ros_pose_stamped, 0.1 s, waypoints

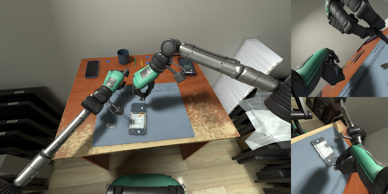R 469 5 848, 9 -4 -100, -33 94 -7, 0, tips 13 38 125, 21 48 122, 4 53 122, -9 33 67, -19 34 62. L 590 99 824, 73 -26 -63, -52 38 -76, 10, tips 17 -29 107, 18 -65 108, 6 -43 74, -10 -40 66, -21 -40 60. Base. Head 0 44. Camera 148 0 1258, 60 0 -80, 0 -100 0
right_pose: {position: {x: 0.4686, y: 0.0048, z: 0.8478}, orientation: {x: -0.171, y: 0.984, z: -0.027, w: 0.038}}
right_gripper: {position: 0.0000}
right_thumb: {thumb_x: 0.0132, thumb_y: 0.0377, thumb_z: 0.1246}
right_index: {index_x: 0.0206, index_y: 0.0481, index_z: 0.1224}
right_middle: {middle_x: 0.0042, middle_y: 0.0533, middle_z: 0.1223}
right_ring: {ring_x: -0.0088, ring_y: 0.0327, ring_z: 0.0674}
right_little: {little_x: -0.0193, little_y: 0.0341, little_z: 0.0622}
left_pose: {position: {x: 0.5903, y: 0.0988, z: 0.8239}, orientation: {x: -0.450, y: 0.783, z: -0.326, w: 0.279}}
left_gripper: {position: 0.0104}
left_thumb: {thumb_x: 0.0173, thumb_y: -0.0289, thumb_z: 0.1066}
left_index: {index_x: 0.0177, index_y: -0.0654, index_z: 0.1081}
left_middle: {middle_x: 0.0059, middle_y: -0.0432, middle_z: 0.0739}
left_ring: {ring_x: -0.0097, ring_y: -0.0399, ring_z: 0.0658}
left_little: {little_x: -0.0209, little_y: -0.0395, little_z: 0.0595}
base: {forward: 0.0000, left: 0.0000, turn_left: 0.000}
head: {pan: 0.003, tilt: 0.766}

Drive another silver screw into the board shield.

right_pose: {position: {x: 0.4686, y: 0.0048, z: 0.8478}, orientation: {x: -0.098, y: 0.994, z: -0.033, w: 0.036}}
right_gripper: {position: 0.0004}
right_thumb: {thumb_x: 0.0110, thumb_y: 0.0461, thumb_z: 0.1217}
right_index: {index_x: 0.0203, index_y: 0.0466, index_z: 0.1220}
right_middle: {middle_x: 0.0049, middle_y: 0.0480, middle_z: 0.1195}
right_ring: {ring_x: -0.0090, ring_y: 0.0326, ring_z: 0.0668}
right_little: {little_x: -0.0183, little_y: 0.0342, little_z: 0.0626}
left_pose: {position: {x: 0.5899, y: 0.0985, z: 0.8242}, orientation: {x: -0.450, y: 0.784, z: -0.326, w: 0.279}}
left_gripper: {position: 0.0103}
left_thumb: {thumb_x: 0.0173, thumb_y: -0.0284, thumb_z: 0.1068}
left_index: {index_x: 0.0178, index_y: -0.0647, index_z: 0.1080}
left_middle: {middle_x: 0.0058, middle_y: -0.0433, middle_z: 0.0741}
left_ring: {ring_x: -0.0097, ring_y: -0.0403, ring_z: 0.0651}
left_little: {little_x: -0.0216, little_y: -0.0393, little_z: 0.0587}
base: {forward: 0.0007, left: -0.0001, turn_left: 0.000}
head: {pan: 0.004, tilt: 0.766}
